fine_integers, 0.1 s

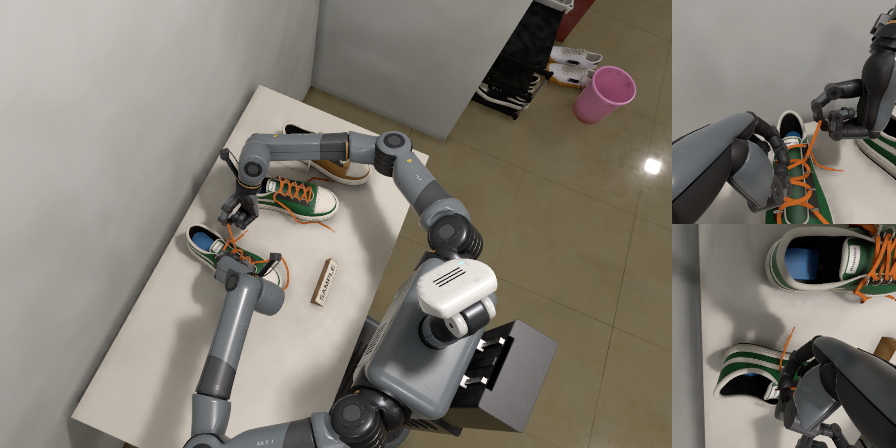R 602 -50 130, 20 89 -41, -37 -32 -87, 0, tips 17 40 107, 24 49 108, 6 44 65, -13 41 58. L 519 10 127, 15 -44 -88, -96 -27 -3, 0, tips 16 -40 107, 24 -51 108, 6 -44 67, -13 -42 60. Base. Camera 238 274 1452, 8 -35 -93, -86 -50 11
60174,-4962,12997,-19244,5063,485,0,1734,3979,10726,2414,4933,10841,560,4398,6527,-1335,4096,5800,51914,955,12731,22330,-17107,5754,0,1646,-3992,10690,2429,-5087,10805,560,-4375,6686,-1338,-4162,5955,0,0,0

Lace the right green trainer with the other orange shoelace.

60402,-4422,14442,-18811,2383,-131,0,1827,4495,10502,2423,4518,10610,560,4497,6375,-1324,4117,5742,51925,981,12719,22331,-17123,5749,0,1762,-4161,10659,2420,-4992,10721,560,-4408,6845,-1341,-4083,6113,1,0,1
